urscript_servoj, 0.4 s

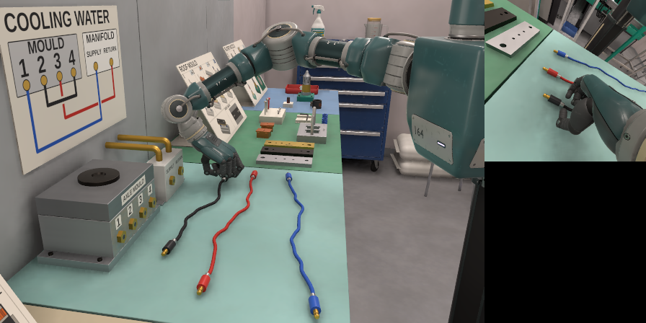R joints 99 52 -127 75 -60 97 40, 449 -362 15, -5 -16 -99, -93 37 -1, 13, tips 17 27 107, 17 67 108, 6 43 75, -10 40 66, -21 39 60. Torso joints 627. Base. Camera 532 715 456, -12 -93 -34, -99 12 0
servoj([1.7260, 0.9101, -2.2144, 1.3165, -1.0435, 1.6903, 0.7034])
rq_move(221)
set_thumb([0.017, 0.027, 0.107])
set_index([0.017, 0.067, 0.108])
set_middle([0.006, 0.043, 0.075])
set_ring([-0.010, 0.040, 0.066])
set_little([-0.021, 0.039, 0.060])
set_torso([0.627])
set_base([0.000, 0.000, 0.0000])

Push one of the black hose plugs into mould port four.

servoj([1.6705, 0.9127, -2.2044, 1.2848, -1.0405, 1.6458, 0.6561])
rq_move(220)
set_thumb([0.016, 0.026, 0.106])
set_little([-0.020, 0.039, 0.060])
